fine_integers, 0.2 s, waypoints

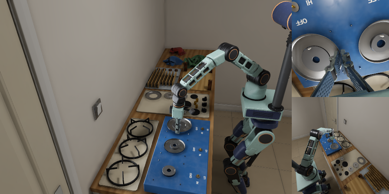R 492 387 952, 1 -2 -100, 0 100 -2, 4. Base. Camera 341 1534 1886, 24 -82 -51, -97 -25 -5
49153,38667,95220,34,31277,-243,384,0,0,0

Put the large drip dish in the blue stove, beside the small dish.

49153,38667,95020,33,31274,-281,0,-39,-7,0
